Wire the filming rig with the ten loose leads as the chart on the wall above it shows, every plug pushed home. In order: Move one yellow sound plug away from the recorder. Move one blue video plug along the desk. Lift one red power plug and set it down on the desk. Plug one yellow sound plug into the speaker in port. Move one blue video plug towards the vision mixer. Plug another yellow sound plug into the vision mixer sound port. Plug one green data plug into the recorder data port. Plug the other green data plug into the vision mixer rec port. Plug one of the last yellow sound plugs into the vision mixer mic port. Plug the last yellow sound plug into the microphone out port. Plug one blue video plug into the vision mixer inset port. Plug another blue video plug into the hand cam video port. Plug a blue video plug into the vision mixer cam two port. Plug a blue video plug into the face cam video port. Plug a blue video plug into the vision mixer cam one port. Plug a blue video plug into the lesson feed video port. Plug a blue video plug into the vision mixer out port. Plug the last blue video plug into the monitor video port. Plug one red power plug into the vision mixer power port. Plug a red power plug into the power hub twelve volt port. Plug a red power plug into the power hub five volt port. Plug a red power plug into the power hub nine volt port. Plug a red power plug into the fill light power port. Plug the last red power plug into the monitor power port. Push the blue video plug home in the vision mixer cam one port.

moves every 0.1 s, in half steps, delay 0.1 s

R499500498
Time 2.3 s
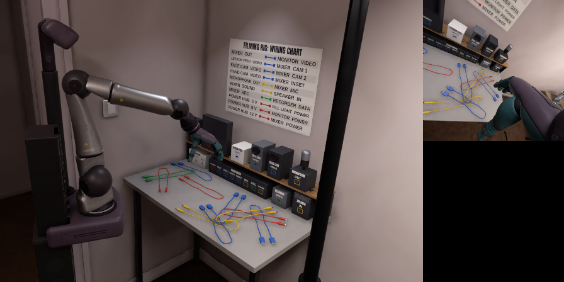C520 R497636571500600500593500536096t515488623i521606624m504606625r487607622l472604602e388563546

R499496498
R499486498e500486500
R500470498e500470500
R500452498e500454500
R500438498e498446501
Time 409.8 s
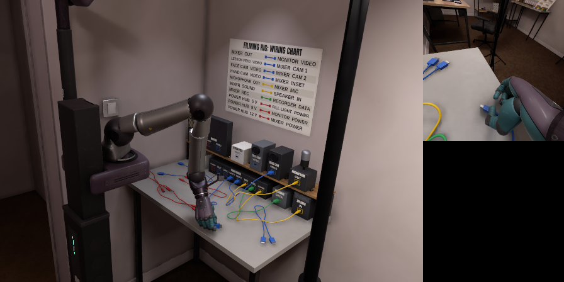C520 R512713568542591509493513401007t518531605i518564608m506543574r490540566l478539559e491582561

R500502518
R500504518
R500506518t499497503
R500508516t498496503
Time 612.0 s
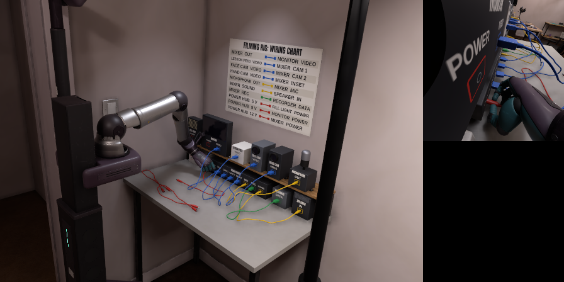C520 R508710703537588529562501421003t517534606i519559609m506545563r490541557l479538554e463600651

Rt501500500i500501499m500500506r500500507
Rm500500506r500500505l500500502
Ri500499500r500501503
Rm500499503r500500502
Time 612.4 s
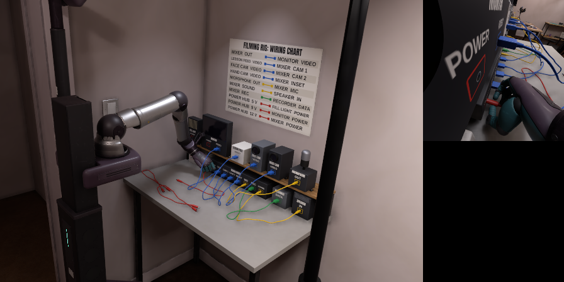C520 R508711703537588529562501421006t517532606i518562608m506544571r490540564l479538557e463600651

Rm500500502l500501501
hold
Rl500501501
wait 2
R497494495
R494488492
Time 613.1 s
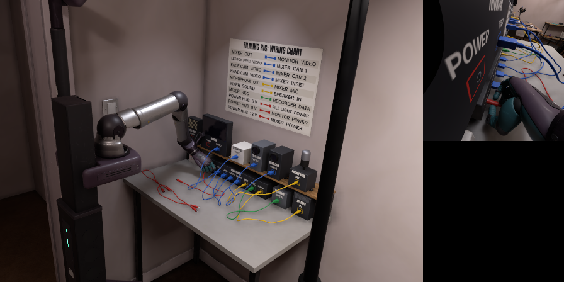C520 R508710703537588529562501421006t518532606i518562608m507544574r490540566l479539559e463600651

R483478484
R471468473
R448460449500492500500
R425458427501484502500
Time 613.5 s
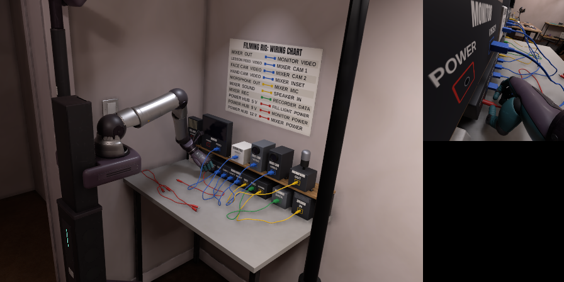C520 R505707701537588530562501421006t518532606i518562608m507544574r490540566l479539559e463597650

R402464401503468505500
R385472385504456507500e494402447
R379482377504442509500e497412444
R382490380504434511500e504430441
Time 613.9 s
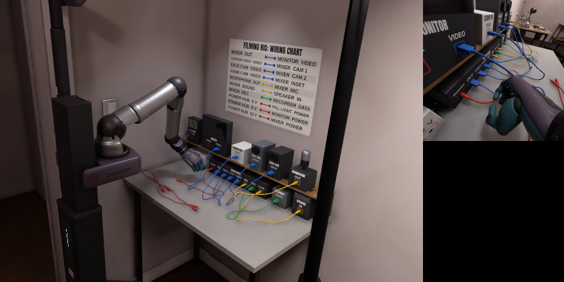C520 R491702687530588537574503433006t518532606i518562608m507544574r490540566l479539559e462582644

R401494397503422513500
R425496419503410515500
R455496446501398515500
R474496469497390512500
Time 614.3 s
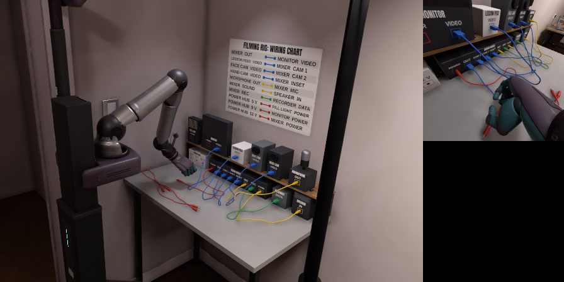C520 R476701673507589546595509469006t518532606i518562608m507544574r490540566l479539559e464573635

R492498484497386505500
R498500489496384499500
R504504493498384491500
R504510493501388486500
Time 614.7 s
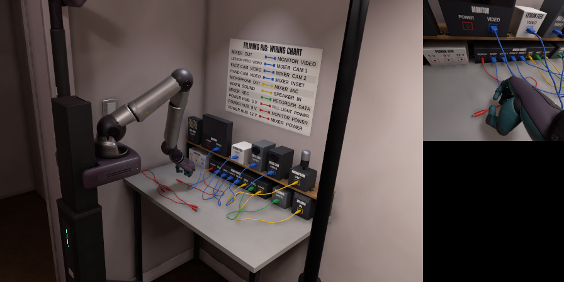C520 R472701670477589539595512528006t518532606i518562608m507544574r490540566l479539559e470569619

R506516493506396483500
R506522493508406483500
R507520496510426484500
R509516496509446488500
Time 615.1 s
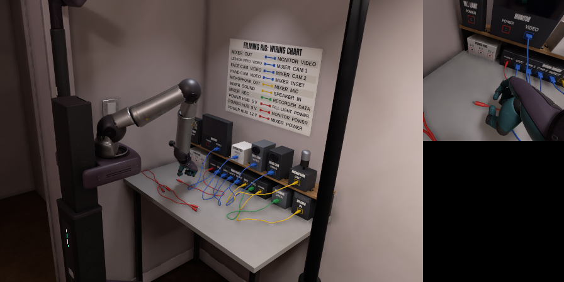C520 R471704669465590525567505574006t518532606i518562608m507544574r490540566l479539559e479576599

hold
hold
hold
R500500502500498498500
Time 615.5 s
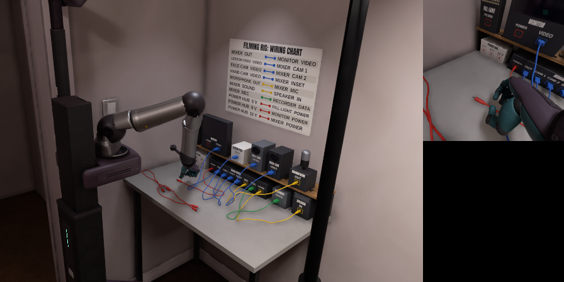C520 R473705668465591521553500585006t518532606i518562608m507544574r490540566l479539559e484585585

hold
hold
hold
R493504504500502500500t500496501i500504500
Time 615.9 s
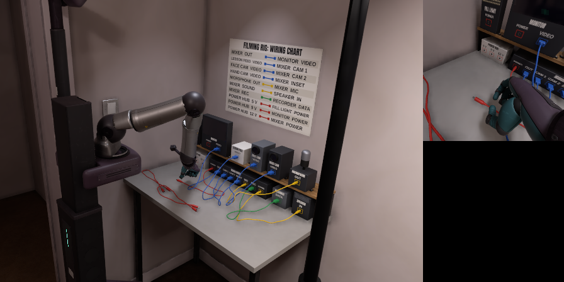C520 R473705669466591521553500585006t518532606i518562608m507544574r490540566l479539559e484586585

R487510511500506500500
R478522524500510500500t500497500
R472532530500516500500
R470540532500516500500
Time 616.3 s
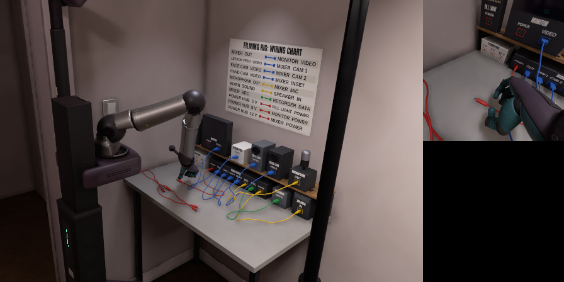C520 R471707671466591523555500583011t518529607i518565608m507544574r490540566l479539559e484585590

R473544529500516500500
R481540518
R489536510
R495526503
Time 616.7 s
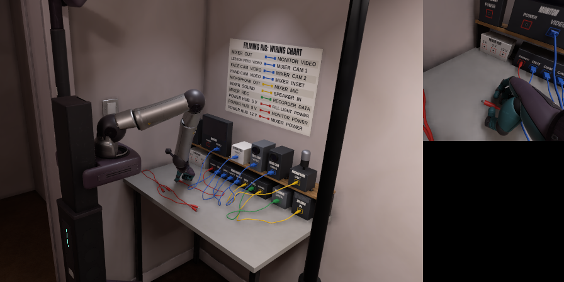C520 R467714675467591525561500579011t518529606i518565608m507544574r490540566l479539559e483588604

R498518501
R498510500
hold
hold
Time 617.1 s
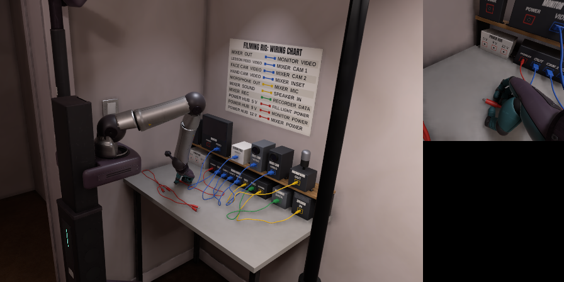C520 R467717676468591525562500578011t518529606i518565608m507544574r490540566l479539559e484591607

hold
Rt500505500i500495500
hold
Ri500495500
R499502498i501495500
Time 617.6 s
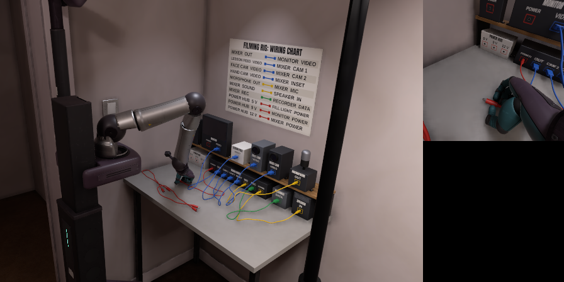C520 R467717676468591525562500578005t518532606i518561608m507544574r490540566l479539559e484591607

Ri501495500
Rt500501500i501495500
R498502500t500503500
Rt500504498i501495497m500500499
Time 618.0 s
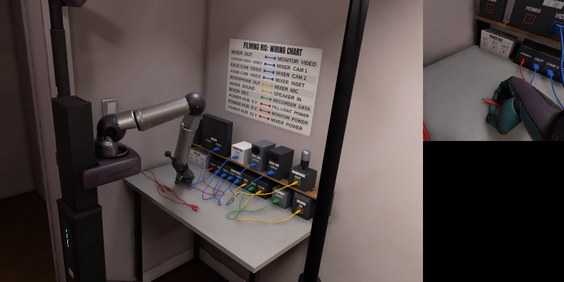C520 R467717676468591525562500578001t518534606i519557608m507544574r490540566l479539559e484591607

R498504500t501515491i502486490m500500497r500500498l500500498
Rt503524483i505478482r500500497l501500497
Rt504526482i505477481m500500497
Rt504527481i505475480m500500497r500500497l501501497
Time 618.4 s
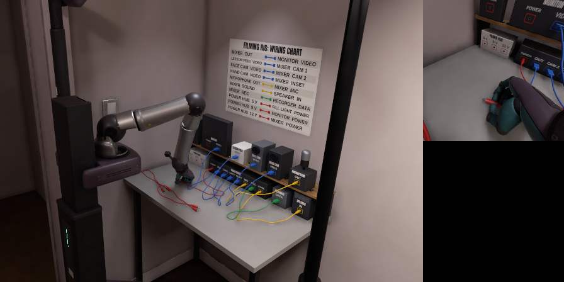C520 R467717676468591525562500579000t518536605i519556607m507544572r490540564l479539557e484591607

Rm500500497r500500497
Rm500500497l500500498
Rm500500497r500500497l500500498
R500502498
